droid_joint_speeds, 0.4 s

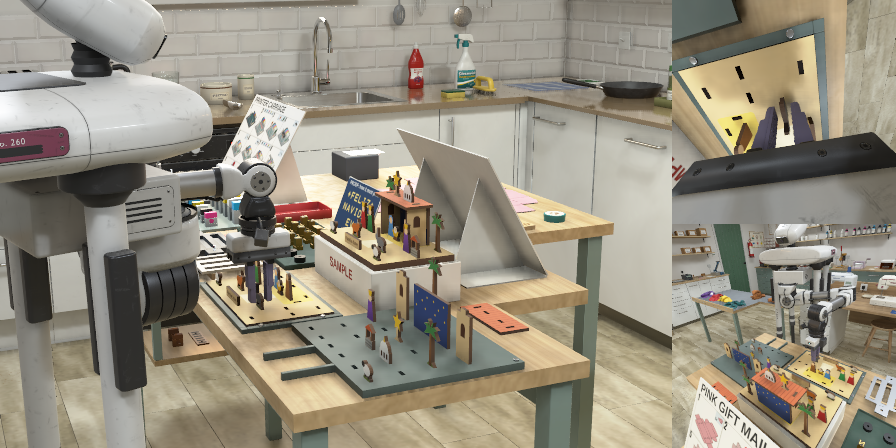R joints -96 97 85 114 81 91 86, 587 278 889, 0 0 -100, -97 24 0, 20. Torso joints 569. Base. Camera -355 -1253 1483, 57 78 -25, 81 -59 -1

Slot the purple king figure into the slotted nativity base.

[0.13, 0.15, -0.19, -0.08, -0.21, 0.12, -0.10, 0.82, 0.000, 0.000, 0.000, 0.000]
